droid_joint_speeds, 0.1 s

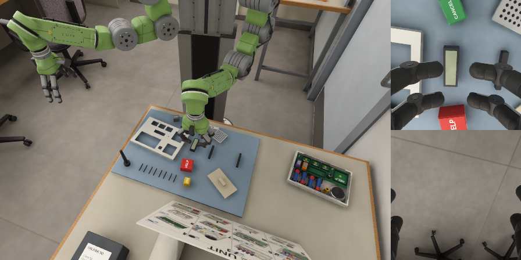R joints 52 -17 95 39 111 158 53, 335 -522 946, 0 0 -100, 99 11 0, 126, tips 18 -74 147, 18 74 147, -18 74 147, -18 -74 147. L joints -23 -22 71 63 61 -149 -15, 434 47 851, 0 1 -100, 16 99 1, 24, tips 18 20 131, 18 -20 131, -18 -20 131, -18 20 131. Torso joints 668. Base. Camera 922 139 1579, -59 -12 -80, -19 98 0

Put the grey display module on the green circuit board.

[0.00, 0.00, 0.00, 0.00, 0.00, 0.00, 0.00, 0.00, 0.000, 0.000, 0.000, 0.000, 0.000, 0.000, 0.000, 0.000, 0.000, 0.000, 0.000, 0.000, -0.02, 0.01, -0.03, 0.01, 0.01, 0.03, -0.05, 0.81, 0.000, 0.000, 0.000, 0.000, 0.000, 0.000, 0.000, 0.000, 0.000, 0.000, 0.000, 0.000, 0.000, 0.000, 0.000, 0.00]
